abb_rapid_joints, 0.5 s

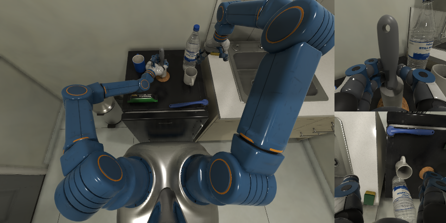R joints 7 46 4 75 -26 60 -81, 575 -246 266, 0 0 -100, 0 100 0, 115, tips 0 -72 116, 15 70 117, -15 70 117. L joints 36 92 45 85 -49 -36 45, 672 14 158, 86 -50 -8, -50 -87 0, 17, tips 0 21 115, 15 -20 117, -15 -19 117. Torso joints 341. Camera 41 -2 802, 41 -1 -91, -3 -100 0
T_ROB_R: MoveAbsJ [7.0,45.8,3.5,74.9,-26.1,60.4,-81.3], vmax, fine, tool0;
T_ROB_R: g_MoveTo 114.6;
T_ROB_R: Set_thumb [0.0,-71.6,115.8];
T_ROB_R: Set_index [15.3,70.4,117.4];
T_ROB_R: Set_middle [-15.3,70.4,117.4];
T_ROB_L: MoveAbsJ [36.3,91.6,45.2,85.5,-49.4,-35.6,45.0], vmax, fine, tool0;
T_ROB_L: g_MoveTo 17.4;
T_ROB_L: Set_thumb [0.0,20.8,115.0];
T_ROB_L: Set_index [15.0,-19.9,117.2];
T_ROB_L: Set_middle [-15.2,-18.6,116.9];
Set_torso [340.8];

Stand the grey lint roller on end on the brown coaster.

T_ROB_L: MoveAbsJ [36.4,92.9,45.1,83.8,-51.4,-35.2,46.2], vmax, fine, tool0;
T_ROB_L: g_MoveTo 2.9;
T_ROB_L: Set_thumb [0.0,-0.2,101.1];
T_ROB_L: Set_index [15.2,-1.1,106.0];
T_ROB_L: Set_middle [-15.2,-0.7,106.0];
